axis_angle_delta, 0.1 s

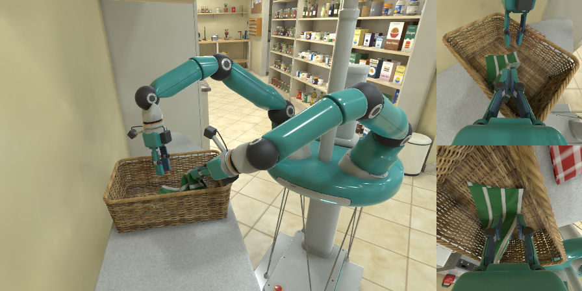R 559 -392 993, 3 15 -99, -96 -26 -7, 29. L 574 -231 1037, -2 -86 -50, -100 2 0, 2. Camera 1051 191 1426, -73 -53 -43, -58 82 -3

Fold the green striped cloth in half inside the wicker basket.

right position: -0.1 0.0 -0.2; rotation: -0.99 0.12 0.00 0.8
left gripper: 0.0
